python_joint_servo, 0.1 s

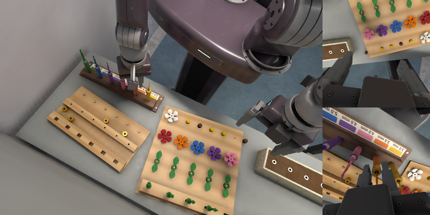R joints -29 12 58 104 -1 6 154, 284 -63 117, -1 -1 -100, -84 55 0, 24. L joints 40 5 15 148 -2 13 -38, 208 313 246, 0 1 -100, 0 -100 -1, 94. Torso joints 807. Base. Camera 499 199 663, -36 -23 -91, -70 71 10
right.servo_j([-0.512, 0.218, 1.007, 1.813, -0.017, 0.113, 2.680])
right.gripper.move(0.024)
left.servo_j([0.690, 0.079, 0.259, 2.580, -0.027, 0.221, -0.664])
left.gripper.move(0.094)
torso.move(0.807)
base.move(0.000, 0.000, 0.000)

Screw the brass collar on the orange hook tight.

right.servo_j([-0.512, 0.236, 0.983, 1.828, 0.013, 0.104, 2.121])
